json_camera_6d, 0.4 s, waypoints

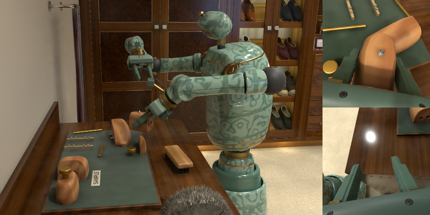R -74 -135 1653, 27 81 -52, -93 9 -36, 50. L -75 48 1285, -72 54 43, 35 -26 90, 54. Base. Camera 499, 1 -96 -27
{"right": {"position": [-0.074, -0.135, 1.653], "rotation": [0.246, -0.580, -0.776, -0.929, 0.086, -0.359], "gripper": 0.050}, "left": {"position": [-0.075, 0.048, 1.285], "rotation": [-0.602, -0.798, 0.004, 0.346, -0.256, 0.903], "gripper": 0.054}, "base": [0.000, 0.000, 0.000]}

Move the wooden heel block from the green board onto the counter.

{"right": {"position": [-0.074, -0.136, 1.653], "rotation": [0.246, -0.580, -0.776, -0.930, 0.085, -0.359], "gripper": 0.050}, "left": {"position": [-0.049, 0.029, 1.436], "rotation": [-0.455, -0.861, 0.226, 0.710, -0.198, 0.676], "gripper": 0.044}, "base": [0.000, 0.000, 0.000]}
